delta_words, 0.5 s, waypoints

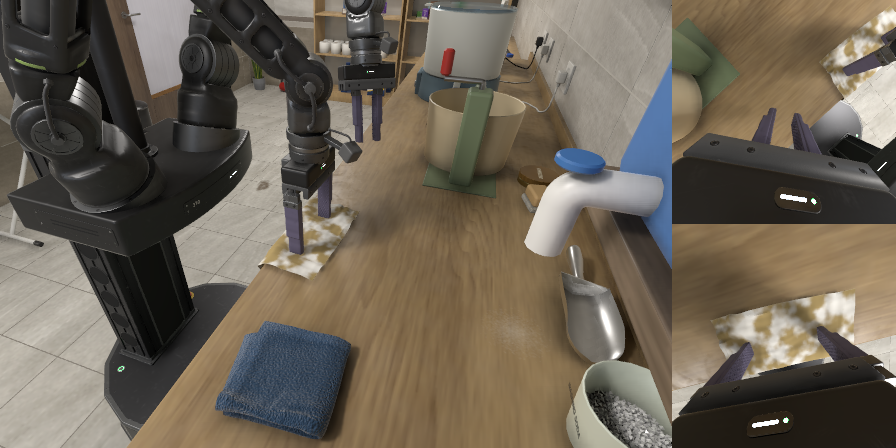R -37 403 557, 0 100 0, -37 0 -93, 110. L 76 314 780, 7 96 -25, -96 0 -28, 29. Camera 1296, 1 58 82, 100 -2 0

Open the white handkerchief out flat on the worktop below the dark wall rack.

R right 12 down 2 near 4 ccw 1 L right 0
